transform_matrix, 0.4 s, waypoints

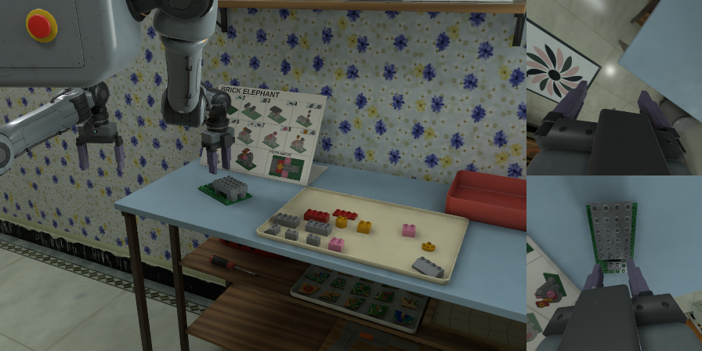R 571 -190 81, 0 0 -100, -79 62 0, 44. L 447 126 131, 0 0 -100, 0 -100 0, 94. Base. Camera -807 -444 626, 92 8 -38, 8 -100 -1
right matrix: -0.618 -0.786 0.003 0.571 -0.786 0.618 0.002 -0.190 -0.003 -0.001 -1.000 0.081; gripper: 0.044
left matrix: 1.000 0.000 0.000 0.447 0.000 -1.000 0.000 0.126 0.000 0.000 -1.000 0.131; gripper: 0.094
base: 0.000 0.000 0.000

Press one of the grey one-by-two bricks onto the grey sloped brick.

right matrix: -0.200 -0.980 -0.003 0.497 -0.980 0.200 0.003 -0.247 -0.002 0.003 -1.000 0.084
left matrix: 1.000 0.000 0.000 0.446 0.000 -1.000 0.000 0.126 0.000 0.000 -1.000 0.131
